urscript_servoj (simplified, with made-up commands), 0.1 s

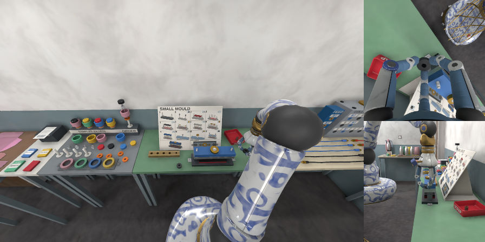R joints 40 22 2 104 -1 54 -143, 404 -278 118, 0 0 -100, -26 97 0, 25, tips 0 -21 146, 17 10 146, -19 11 146. Torso joints 468. Base. Camera 24 141 702, 76 -9 -65, -11 -99 0
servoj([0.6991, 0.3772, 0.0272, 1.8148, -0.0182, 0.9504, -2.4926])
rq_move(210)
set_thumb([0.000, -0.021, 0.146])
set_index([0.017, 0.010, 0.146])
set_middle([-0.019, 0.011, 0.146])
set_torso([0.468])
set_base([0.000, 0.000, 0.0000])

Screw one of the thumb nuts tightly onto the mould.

servoj([0.6687, 0.3030, 0.0874, 1.8080, -0.0326, 1.0441, -2.5986])
rq_move(236)
set_thumb([0.000, -0.007, 0.140])
set_index([0.000, 0.000, 0.136])
set_middle([0.000, 0.000, 0.137])
set_base([0.000, 0.000, 0.0002])
